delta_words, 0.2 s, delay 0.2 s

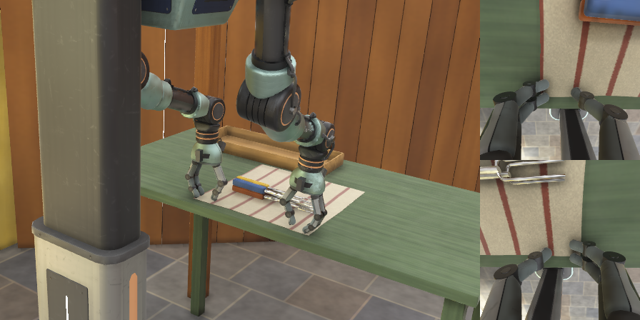R 186 640 1360, -7 100 4, 84 8 -54, 27, tips 0 -21 144, 12 22 145, -12 22 145. L -54 640 1516, 3 100 -2, 84 -3 -55, 33, tips 0 26 145, 12 -25 146, -12 -25 146. Base. Camera 660, 2 34 94, 100 -6 0

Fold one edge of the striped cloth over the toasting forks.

R left 1 down 6 tipright 1 open 9t500495501i500504502m500503501 L right 1 down 7 tipaway 1 tipleft 1 open 1t500500500i500500500m500500500 B500500500
